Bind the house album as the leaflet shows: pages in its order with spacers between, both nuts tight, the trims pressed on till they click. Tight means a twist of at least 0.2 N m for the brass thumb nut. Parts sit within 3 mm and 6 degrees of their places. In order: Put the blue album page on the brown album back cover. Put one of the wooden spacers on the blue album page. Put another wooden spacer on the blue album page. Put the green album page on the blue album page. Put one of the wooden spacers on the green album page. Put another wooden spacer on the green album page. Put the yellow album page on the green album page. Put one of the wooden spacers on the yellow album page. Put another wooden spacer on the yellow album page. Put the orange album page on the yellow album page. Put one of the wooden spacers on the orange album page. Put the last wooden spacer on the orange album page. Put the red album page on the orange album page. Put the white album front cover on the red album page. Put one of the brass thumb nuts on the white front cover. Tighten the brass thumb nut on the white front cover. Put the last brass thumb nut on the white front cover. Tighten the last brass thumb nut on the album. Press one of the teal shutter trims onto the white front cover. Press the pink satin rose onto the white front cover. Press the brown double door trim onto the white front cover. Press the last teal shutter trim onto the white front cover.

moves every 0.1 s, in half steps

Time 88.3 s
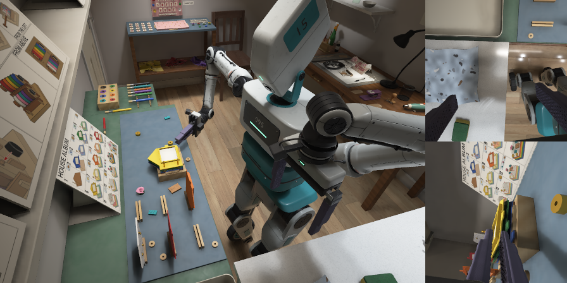C541 R462706487448504415498600506012e507632567 L551630341500600500455500589128e623582344

R500486500
R497470497
R491454493502498499500
R473454483503496503500
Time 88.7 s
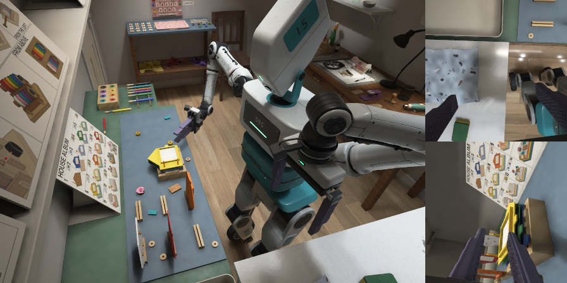C541 R461699486449505414498600508036e510627568 L551630341500600500455500589128e623582344

R451464467506494504500
R432474453509492505500
R421480447509490507500
R418486442512486508500
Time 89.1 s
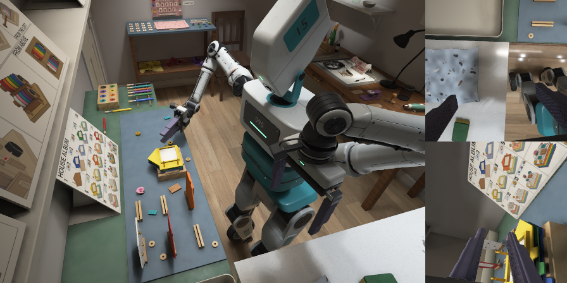C541 R445693475455509411492599514036e510627567 L551630341500600500455500589128e623582344

R420486436515484509500
R427486436518482512500
R436486436522480515500
R453486442522478515500
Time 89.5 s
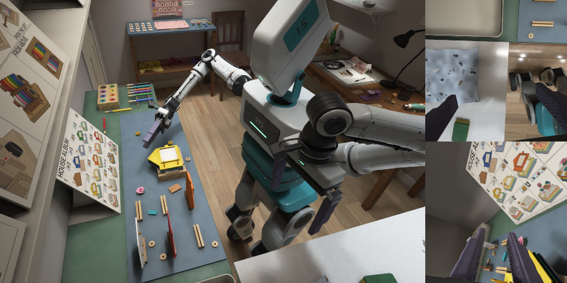C541 R430690460468518407479595525036e502637565 L551630341500600500455500589128e624582344

R477486451522478515500
R502488460524478516500
R523488468524476516500
R538488471524476516500
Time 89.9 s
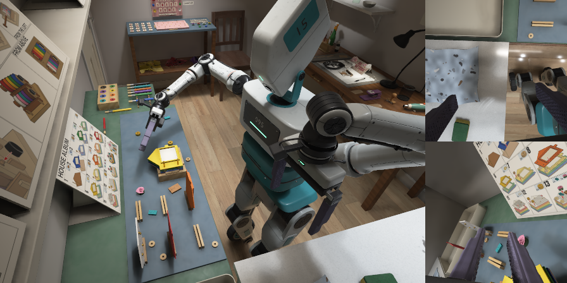C541 R432687452482531407463586536036e498642562 L551630341500600500455500589128e624582344

R544490470524476516500
R547490467523476514500
R548492464523476514500
R549492462524474516500
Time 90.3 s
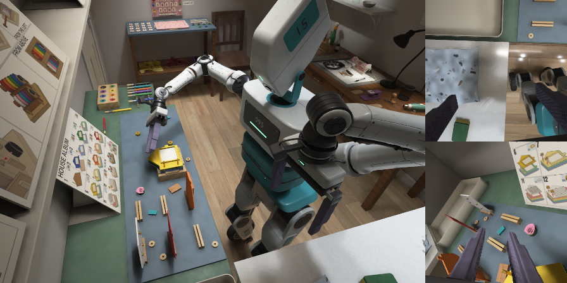C541 R442685444494546412446573542036e495642561 L551630341500600500455500589128e623582344

R552492458524474516500
R552492454522476515500e464508472
R552492449522476515500
R555492446524476516500
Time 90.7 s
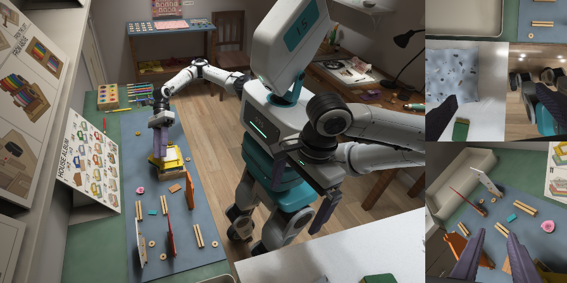C541 R454683434504561421430558542036e488645555 L551630341500600500455500589128e623582344

R556494443524476516500
R556494439522476517500
R558494433522476515500
R561494430523476514500
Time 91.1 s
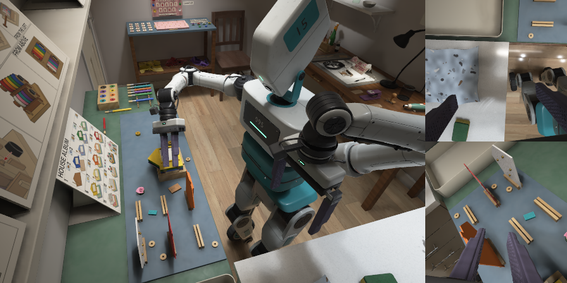C541 R467681419509575435417542537036e474647539 L551630341500600500455500589128e623582344

R562496427524476516500
R563500423522476517500e447480377
R563504423522476515500e459472370
R561514424521476513500
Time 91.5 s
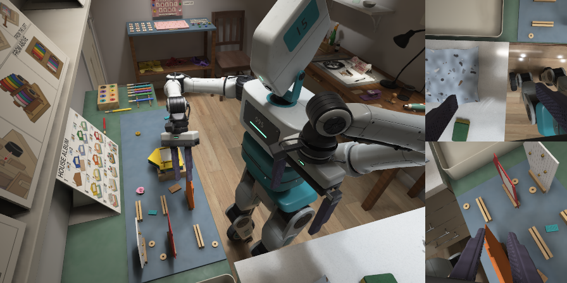C541 R481682403510587451407525526036e462643511 L551630341500600500455500589128e623581344

R561526424519478514500
R560538426519480514500
R557546430518480512500
R553554431516482513500
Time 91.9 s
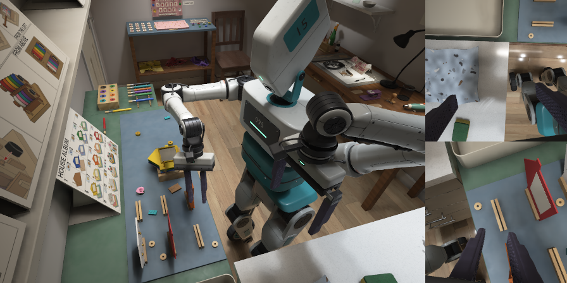C541 R494691386508594466402513514036e462640482 L551630341500600500455500589128e623581344

R548562436514484512500
R546568439513484510500
R544574444513484510500
R539576448510486509500
